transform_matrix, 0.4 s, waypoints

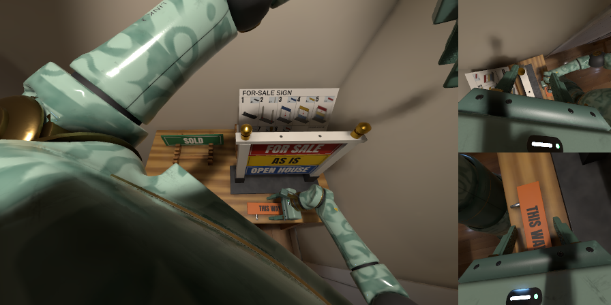R 329 -11 27, -35 47 -81, 80 60 1, 73. L 531 -94 577, 9 -44 -89, -99 -15 -3, 64. Base. Head 38 58. Camera 102 42 717, 42 33 -85, 62 -79 0
right matrix: -0.492 0.798 -0.349 0.329 0.645 0.603 0.469 -0.011 0.584 0.006 -0.811 0.027; gripper: 0.073
left matrix: 0.122 -0.988 0.095 0.531 -0.883 -0.151 -0.444 -0.094 0.453 -0.030 -0.891 0.577; gripper: 0.064
base: 0.000 0.000 0.000
head: 0.663 1.013

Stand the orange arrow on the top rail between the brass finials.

right matrix: -0.493 0.798 -0.346 0.328 0.646 0.602 0.468 -0.011 0.582 0.007 -0.813 0.018
left matrix: 0.122 -0.988 0.094 0.531 -0.884 -0.151 -0.443 -0.094 0.452 -0.029 -0.892 0.577
